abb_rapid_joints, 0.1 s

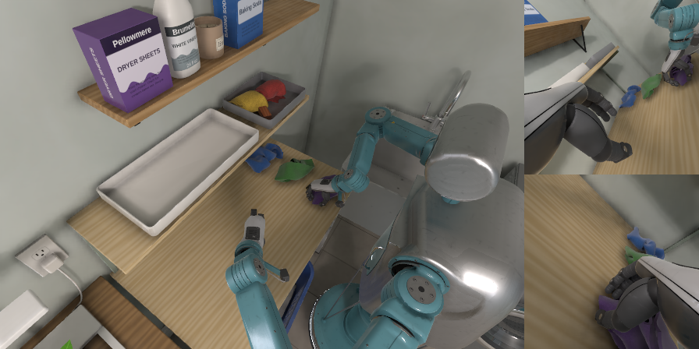R joints 88 32 -104 132 -145 94 -71, 407 -99 880, 0 0 -100, 100 -9 0, 32, tips 16 26 124, 21 71 125, 4 73 125. L joints 99 84 -87 119 126 -39 -39, 458 246 1068, 23 -35 -91, -48 77 -42, 51, tips 15 -14 124, 21 -79 126, 4 -80 125. Torso joints 283. Base. Camera 229 590 1787, 36 -56 -75, -82 -57 3
T_ROB_R: MoveAbsJ [87.8,32.2,-104.0,132.3,-144.9,93.8,-71.0], vmax, fine, tool0;
T_ROB_R: g_MoveTo 31.5;
T_ROB_R: Set_thumb [15.8,25.8,123.7];
T_ROB_R: Set_index [21.1,71.4,124.9];
T_ROB_R: Set_middle [3.9,73.2,125.2];
T_ROB_L: MoveAbsJ [99.1,84.2,-86.8,118.8,125.6,-38.6,-39.0], vmax, fine, tool0;
T_ROB_L: g_MoveTo 50.8;
T_ROB_L: Set_thumb [15.3,-13.6,124.5];
T_ROB_L: Set_index [21.0,-79.2,125.8];
T_ROB_L: Set_middle [4.0,-79.6,125.2];
Set_torso [282.8];
Set_base [0.0,0.0,0.0];

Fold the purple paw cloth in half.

T_ROB_R: g_MoveTo 7.7;
T_ROB_R: Set_thumb [16.8,41.8,119.7];
T_ROB_R: Set_index [20.1,60.4,122.9];
T_ROB_R: Set_middle [3.9,65.2,123.2];
T_ROB_L: Set_thumb [15.5,-13.7,125.0];
T_ROB_L: Set_index [20.9,-79.4,125.8];
T_ROB_L: Set_middle [4.0,-80.1,125.7];
